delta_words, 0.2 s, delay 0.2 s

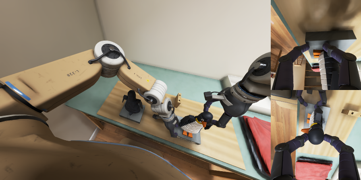R 296 355 144, 0 100 0, 20 0 98, 30, tips 0 -23 145, 0 23 146. L 224 530 134, 50 84 -19, 35 0 94, 29, tips 0 23 146, 0 -23 147. Base. Head 20 52. Camera 1365, 0 79 61, 100 0 0

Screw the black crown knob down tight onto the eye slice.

R up 2 tipaway 0 open 4t500497500i500503500 L down 1 tipaway 0 open 3t500502501i500500501 E499500
